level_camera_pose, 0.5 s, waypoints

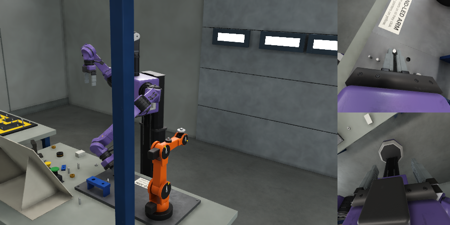R -519 485 2115, 0 100 0, -64 0 77, 94. L -241 885 1583, 65 71 -26, -38 0 -93, 10. Base. Camera 925, 1 31 95, 100 -3 0
R370621779500600500436500577094 L440721646565571474462500407010 B500500500

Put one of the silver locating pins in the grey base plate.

L440721646565571474462500407026
